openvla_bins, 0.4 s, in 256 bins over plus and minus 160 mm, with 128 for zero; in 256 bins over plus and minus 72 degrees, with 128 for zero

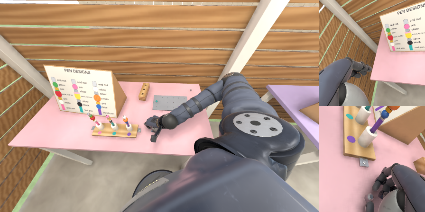R -44 152 664, 1 62 78, -81 -45 37, 12, tips 18 28 106, 17 66 107, 7 43 74, -10 40 66, -21 39 59. L -514 69 173, 0 62 79, 56 65 -51, 96, tips 15 12 123, 21 -106 124, 4 -106 125, -13 -107 122, -28 -104 102. Base. Head -34 52. Camera 620, 0 -62 -79

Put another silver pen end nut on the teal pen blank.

128 130 131 128 128 128 26 128 131 128 128 126 128 128 128 128 128 128 128 128 128 128 128 128 128 128 128 128 255 128 128 128 128 128 128 128 128 128 128 128 128 128 128 128 128 128 128 128 128
